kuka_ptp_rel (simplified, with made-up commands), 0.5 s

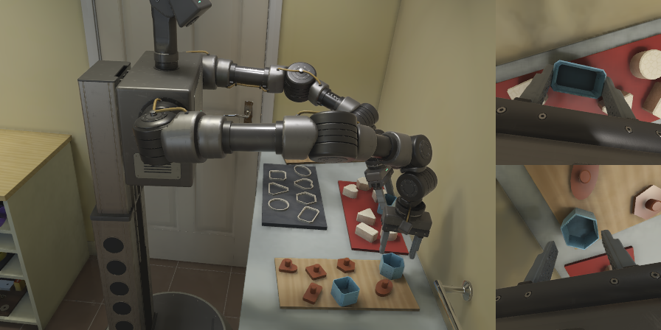R joints 100 13 -129 52 -65 30 55, 676 -268 941, 0 0 -100, -97 22 0, 65. L joints 92 -4 -120 45 -44 12 -64, 742 9 918, 36 -25 -90, -57 -82 -1, 68. Torso joints 755. Base. Camera 233 -1112 1647, 4 88 -48, 100 -2 5

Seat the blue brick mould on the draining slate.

L: PTP_REL {A1 4.69, A2 5.77, A3 5.15, A4 18.40, A5 -4.45, A6 -8.91, A7 7.93}
L: GRIP(67.0)
